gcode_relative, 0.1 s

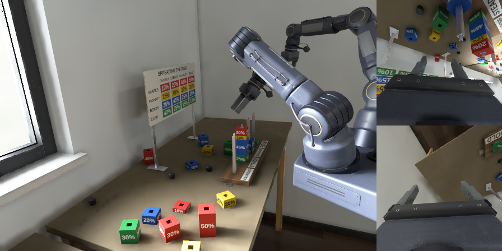R 578 -330 324, 17 2 -99, -11 99 0, 110. L 516 108 218, 30 59 -75, -89 46 0, 63. Base. Camera -318 910 493, 80 -52 -29, -56 -83 -6

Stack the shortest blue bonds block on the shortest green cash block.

T2 G91 G1 X1.4 Y21.6 Z-11.2 A-0.6 B0.3 C2.8 S62.8
